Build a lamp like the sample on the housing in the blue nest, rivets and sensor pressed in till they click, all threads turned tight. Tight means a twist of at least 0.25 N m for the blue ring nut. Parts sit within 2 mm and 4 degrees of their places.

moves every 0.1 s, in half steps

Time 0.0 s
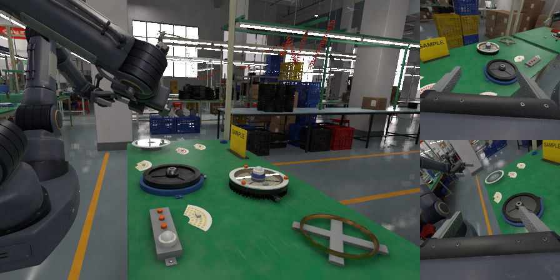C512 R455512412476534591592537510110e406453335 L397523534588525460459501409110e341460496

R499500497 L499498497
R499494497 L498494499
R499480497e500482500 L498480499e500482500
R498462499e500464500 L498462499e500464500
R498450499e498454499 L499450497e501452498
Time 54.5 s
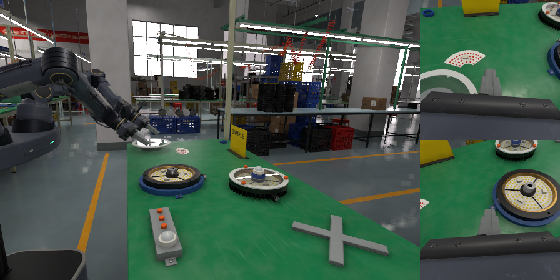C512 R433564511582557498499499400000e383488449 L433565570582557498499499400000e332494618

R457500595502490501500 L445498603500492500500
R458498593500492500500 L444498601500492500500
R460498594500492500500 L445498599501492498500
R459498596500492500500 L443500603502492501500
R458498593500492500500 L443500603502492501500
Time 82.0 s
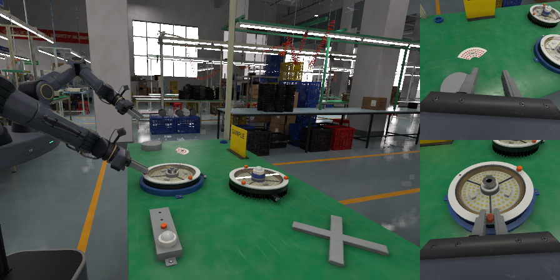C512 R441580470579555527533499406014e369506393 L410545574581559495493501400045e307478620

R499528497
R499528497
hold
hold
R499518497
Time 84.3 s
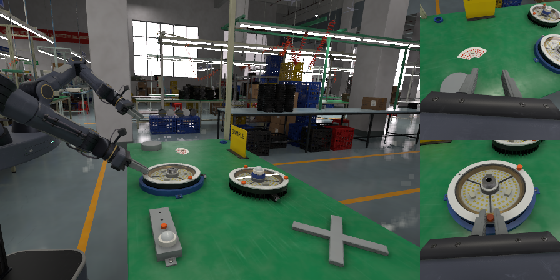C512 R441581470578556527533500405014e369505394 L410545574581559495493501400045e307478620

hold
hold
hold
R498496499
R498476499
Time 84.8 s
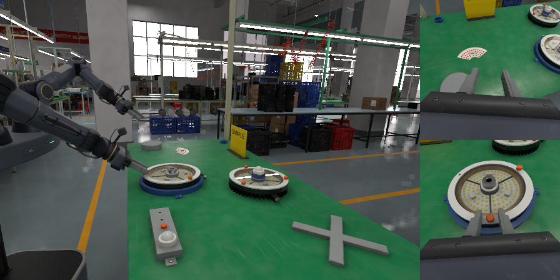C512 R441580470578556527533500405030e369504394 L410545574581559495493501400045e307478620

R498454499
R498434499
R498428499
R498434499
R498452499
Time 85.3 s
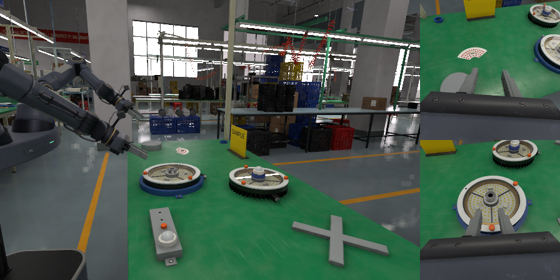C512 R441565470578556527533500405030e366490395 L410545574581559495493501400045e307478620

R498474499
hold
hold
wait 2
B501500499
B507503495
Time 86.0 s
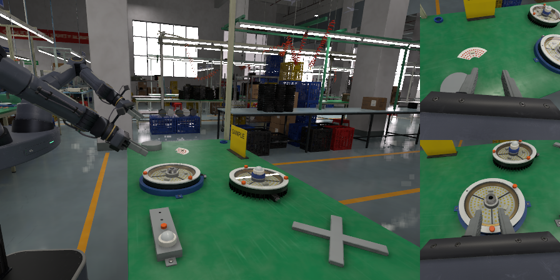C512 R441562470578556527533500405030e366487395 L410545574581559495493501400045e307478620

B519508487
B532514478
B544519470
B552522465
B558524460
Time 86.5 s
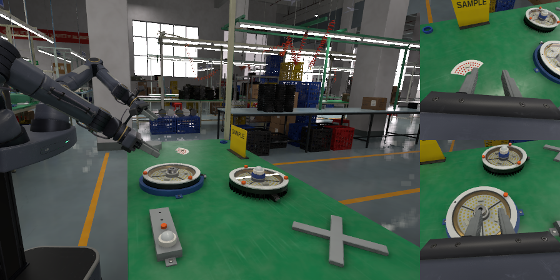C512 R453562466580556521526500403030e374487397 L430545572580559489486501401045e335478626

B560525458
B560524459
R496498499 B555522462
B548520467
L494496498500500500500 B538516473
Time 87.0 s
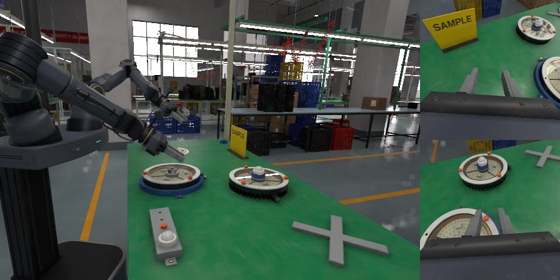C512 R479563454582556509511500401030e388487398 L472545562578559477471501404045e381478631

B525511483
B512505491
hold
hold
hold
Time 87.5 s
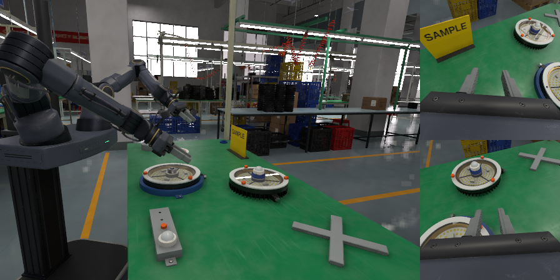C512 R483562451583556506507500400030e391487398 L480545559577559474468501405045e392477631

hold
hold
hold
hold
R493500480500504500500
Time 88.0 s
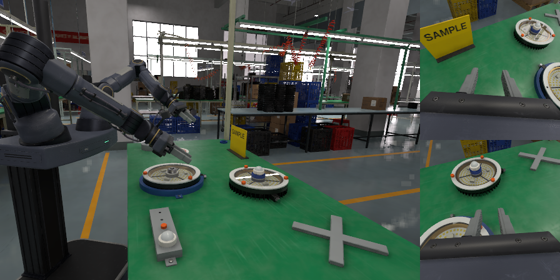C512 R484562451583556506507500400030e391487398 L480545559577559474468501405045e392477631

R488504459500510500500
R482508431500518500500
R477510414500524500500
R473510402500526500500
R470512394500528500503
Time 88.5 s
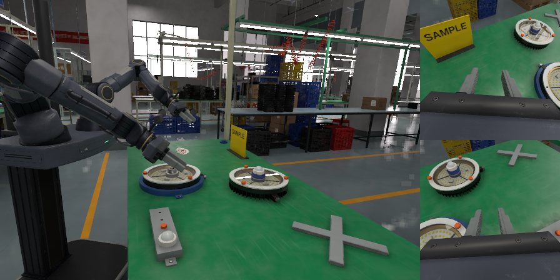C512 R480565434582556493492500400030e384488393 L480545559577559474468501405045e392477631

R470514388500528500500
R471512390500528500500
R471512392500528500500
R470514394500528500500
R472522399500526500500
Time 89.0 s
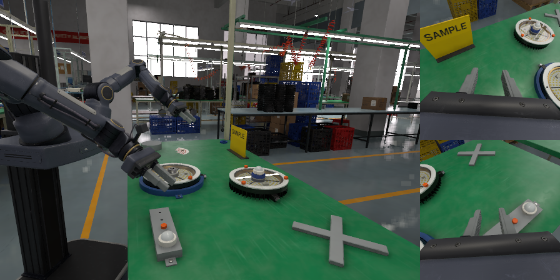C512 R472568405578556473467500406033e373489387 L480545559577559474468501405045e392477631

R478528417500522500500
R489536444500514500500
R497536473498506499500
R500524494
R500508500
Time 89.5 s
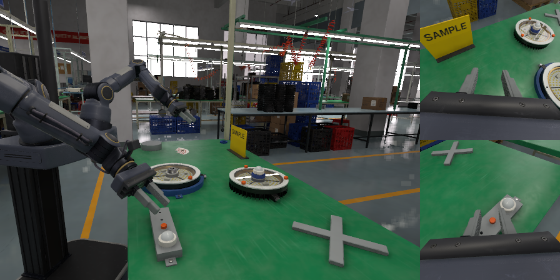C512 R470576392575556465457500410033e371496384 L480545559577559474468501405045e392477631

hold
hold
R504518495500502500495
R510536491503502499494
R510548491
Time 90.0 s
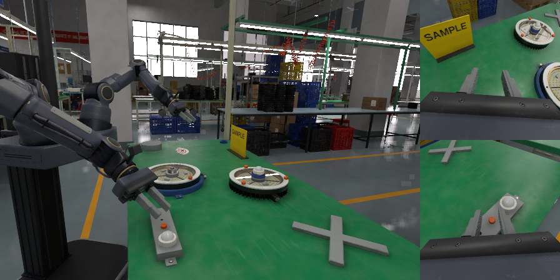C512 R471580392575556464456500410027e373500384 L480545559577559474468501405045e392477631

R505544493500500500500
R501528496
hold
hold
R497498501500500500473
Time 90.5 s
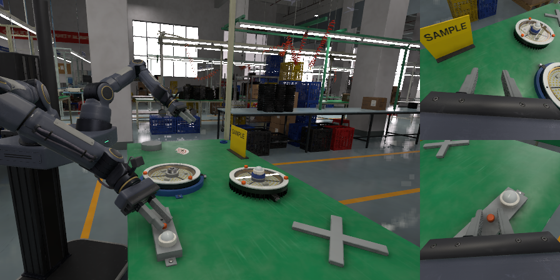C512 R473587391575556464456500410027e374505384 L480545559577559474468501405045e392477631

hold
hold
hold
hold
hold
R497476501
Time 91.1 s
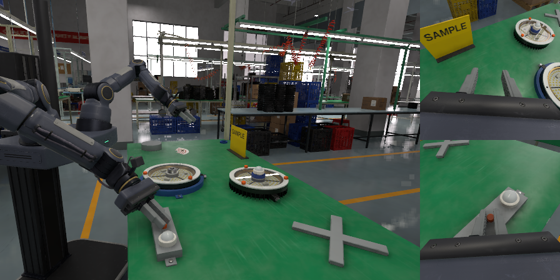C512 R472587391574556464456500410013e374505384 L480545559577559474468501405045e392477631

R499452504
R499426515500498500500
R497416531500494500500
R493430564500486500500
R491458595500480500500
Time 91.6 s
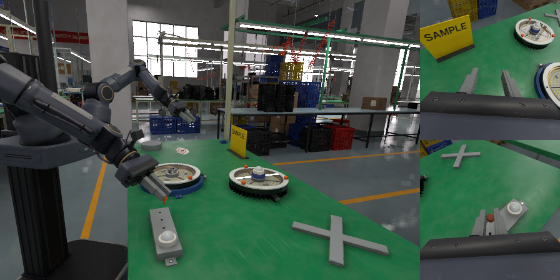C512 R472570397576556467461500408013e372491386 L480545559577559474468501405045e392477631

R490480614501476498500
R490488616501476498500
R487494617500476500500
R488494620500476500500
R489494618500476500500
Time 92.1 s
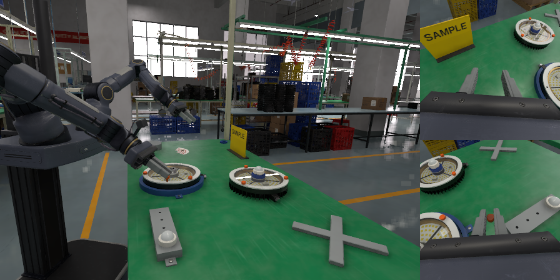C512 R469567427581556484481500402013e378490389 L480545559577559474468501405045e392477631

R488494615500476500500
R487494617500474500500
R486494619500474500500
R486494621500474500500
R487492617500476500500
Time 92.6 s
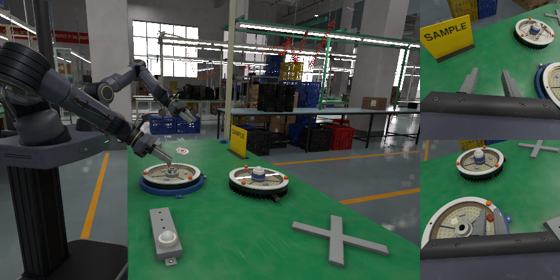C512 R466566458583556503503500400013e390492395 L480545559577559474468501405045e392477631

R488492615500476500500
R486492619502476501500
R485494616501476498500
R484496618501476498500
R489510605500478500500
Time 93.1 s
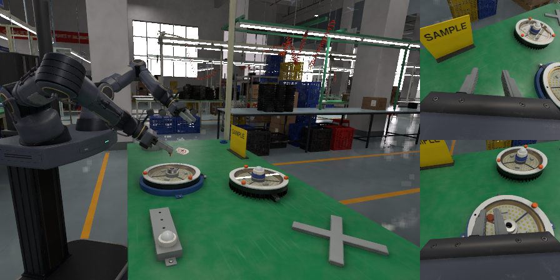C512 R463565491580555522526500403013e405496408 L480545559577559474468501405045e392477631

R493524591502480501500
R500536556500488500500
R504538523
R503526503
hold
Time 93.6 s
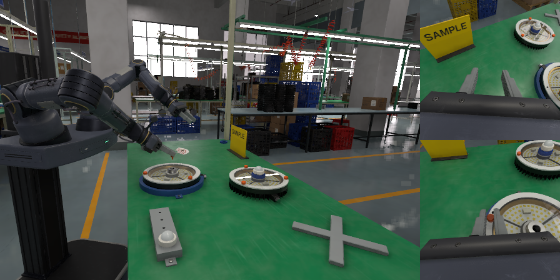C512 R463573501578556527533500406013e413504416 L480545560577559474468501405045e392477631

hold
hold
R498500499
R502500501
R518504503
R535510505
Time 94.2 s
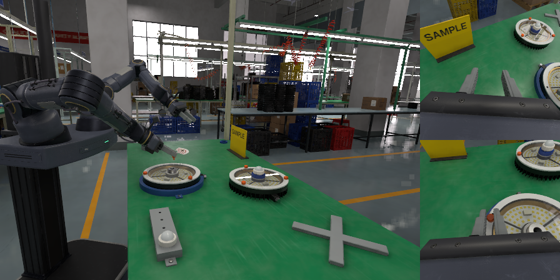C512 R466573502578556527533500406013e413505416 L480545560577559474468501405045e392477631

R536520505
R528524504
R515522501
R504514500
R498510499
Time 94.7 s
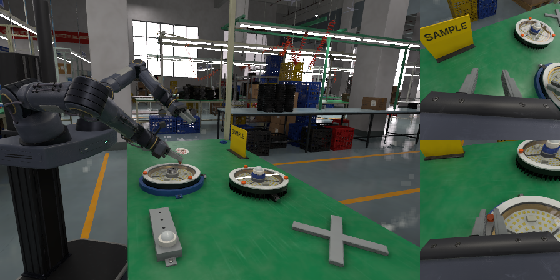C512 R471578503578556527533500406013e415509418 L480545560577559474468501405045e392477631

R498510499
hold
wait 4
R497498497
hold
hold
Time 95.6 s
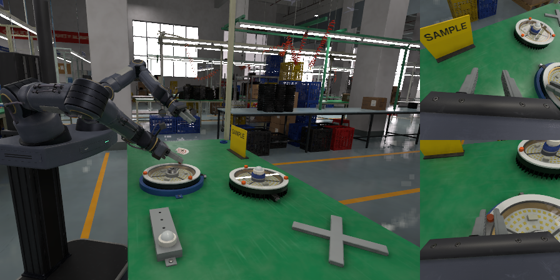C512 R471580503578556527533500406013e415510418 L480545560577559474468501405045e392477631

R497508497
R496518499
R494524498
R495530496
hold
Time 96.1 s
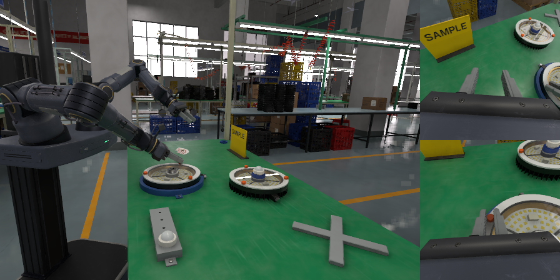C512 R471581503580553528533500406014e415513418 L480545560577559474468501405045e392478631

R495528496
hold
hold
R495516496
R495506496
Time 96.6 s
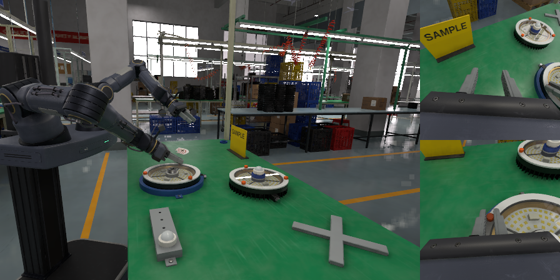C512 R471581503580553528533500406014e415513418 L480546560577559474468501405045e392478631

R495498496
R495494496
R495492496
hold
hold
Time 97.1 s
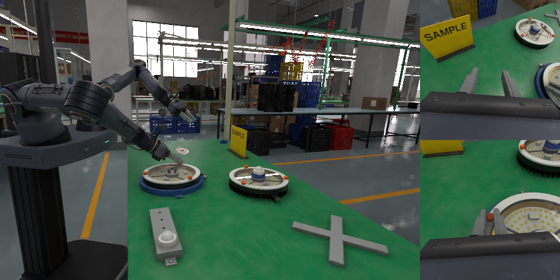C512 R471581503578556528533500406013e415511418 L480545560577559474468501405045e392477631

hold
R498498499500500500500
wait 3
R497498497500500500517
hold
hold
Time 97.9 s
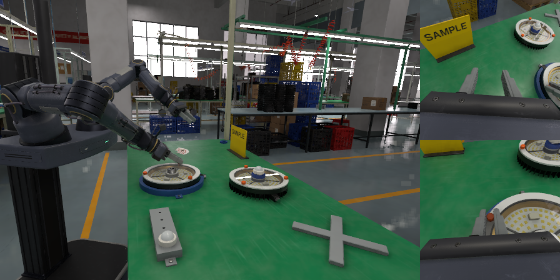C512 R471581503578556528534500406013e415511418 L480545560577559474468501405045e392477631

hold
hold
hold
R498498499
R496480499 L505504515500496500500
R493456495 L514508535500490500505
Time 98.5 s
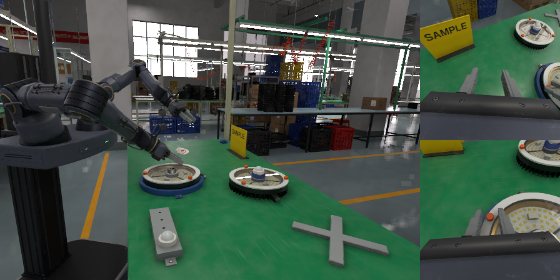C512 R471581503578556528533500406030e415510418 L480545560577559474468501405045e392478631

R491430486501502498500 L527516564500480500500
R487416473500504500503 L534520584500474500509
R481420448500508500500 L543526600500470500500
R479434421500510500504 L544526607500470500505
R478456401500512500500 L546526608499468502500
